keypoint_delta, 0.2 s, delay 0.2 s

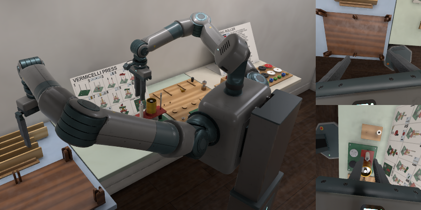R -67 872 1385, 0 100 0, -61 0 79, 32. L -382 739 905, 0 100 0, 64 0 77, 128. Base. Camera 1080, 1 56 83, 100 -3 0

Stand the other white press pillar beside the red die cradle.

R427547475505499495497500504 L499501500 B500500500
